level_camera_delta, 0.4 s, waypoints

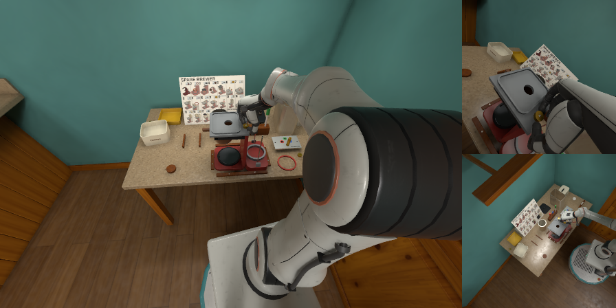R 71 515 581, 0 100 0, -43 0 90, 15, tips 25 41 155, 25 92 157, 9 62 105, -14 57 94, -31 56 84. Base. Camera 786, 0 77 64, 100 0 0

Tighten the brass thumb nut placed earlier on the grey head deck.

R500500500500500500493t500504500i500495500m500500499r500500500l501500499 B500500500
